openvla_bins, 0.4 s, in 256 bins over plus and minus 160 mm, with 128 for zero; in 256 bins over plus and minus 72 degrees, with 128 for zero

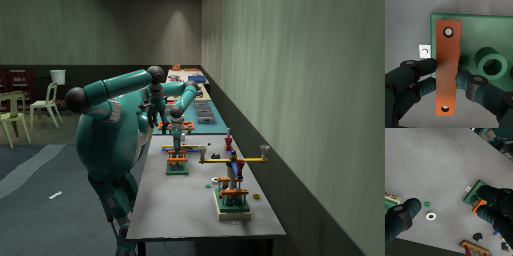R -143 -2 1273, 1 88 48, -61 -37 70, 59, tips 0 -39 145, 12 38 147, -12 38 146. L -88 131 1699, 0 94 35, 4 35 -94, 17, tips 0 15 144, 12 -19 146, -12 -19 146. Base. Camera 1506, 1 -96 -29

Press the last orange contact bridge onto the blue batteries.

128 128 128 128 128 128 121 128 128 128 128 128 128 128 128 128 134 110 130 128 127 128 58 128 139 130 128 119 129 128 119 129 128 128 128
